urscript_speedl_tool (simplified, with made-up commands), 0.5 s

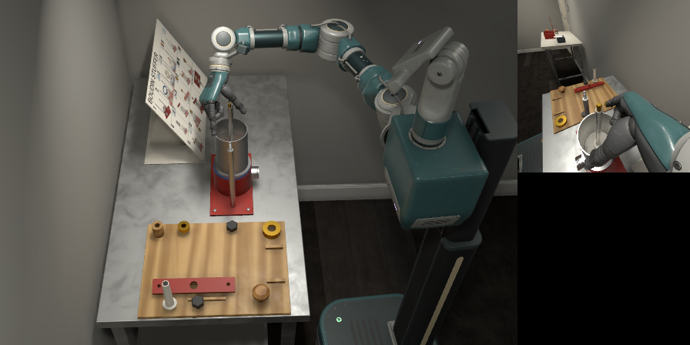R -86 1162 1228, 40 84 -36, -68 1 -73, 72, tips 15 -12 123, 15 106 124, 6 43 79, -11 40 68, -21 38 63. Base. Camera 1428, 0 75 67, 100 0 0

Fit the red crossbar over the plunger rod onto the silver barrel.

speedl(in_tool([0.057, 0.009, -0.078, 0.00, 0.00, 0.00]), a=5)
rq_move(133)
set_thumb([0.000, 0.038, 0.003])
set_index([-0.001, -0.034, 0.003])
set_middle([0.000, 0.000, -0.004])
set_ring([0.000, 0.000, 0.000])
set_little([0.000, 0.002, -0.002])
set_base([0.000, 0.000, 0.000])
